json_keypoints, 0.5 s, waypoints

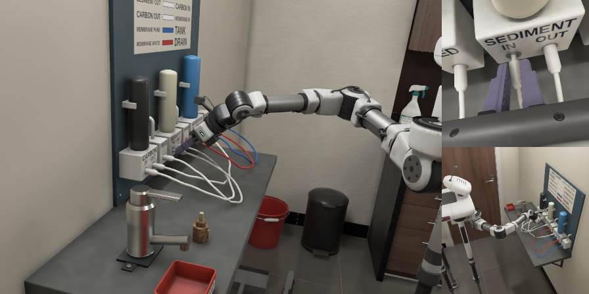R 874 -167 109, 73 -3 -68, -5 -100 -1, 13. Camera 569 839 466, 17 -93 -31, -98 -20 7
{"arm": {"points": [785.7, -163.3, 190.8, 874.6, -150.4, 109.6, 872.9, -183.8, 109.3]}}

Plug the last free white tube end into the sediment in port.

{"arm": {"points": [794.4, -163.7, 189.5, 883.3, -157.4, 108.5, 882.2, -177.5, 108.3]}}
